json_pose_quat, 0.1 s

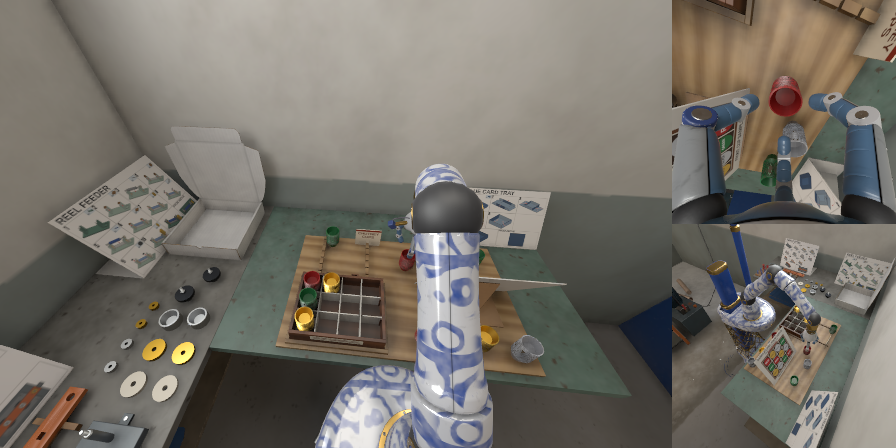R 584 -53 955, -1 0 -100, 97 -24 -1, 64, tips 0 -40 146, 35 20 146, -35 20 146. Base. Camera 23 157 1566, 73 6 -68, 8 -100 0
{"arm": {"position": [0.584, -0.053, 0.955], "rotation": [0.004, -0.789, -0.614, 0.001], "gripper": 0.064, "thumb": [0.000, -0.040, 0.146], "index": [0.035, 0.020, 0.146], "middle": [-0.035, 0.020, 0.146]}, "base": [0.000, 0.000, 0.000]}

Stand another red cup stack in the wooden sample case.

{"arm": {"position": [0.586, -0.055, 0.951], "rotation": [0.001, -0.789, -0.614, 0.000], "middle": [-0.035, 0.021, 0.146]}}
